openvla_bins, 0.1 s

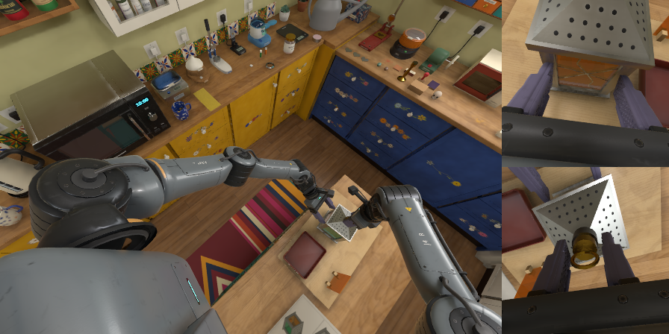R 393 205 736, 0 43 90, 79 -56 26, 39. L 341 209 846, 60 73 32, -66 68 -32, 74. Base. Camera 957, 0 -43 -90

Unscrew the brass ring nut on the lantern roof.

128 128 128 128 146 166 106 128 128 128 128 128 128 201 128 128 128
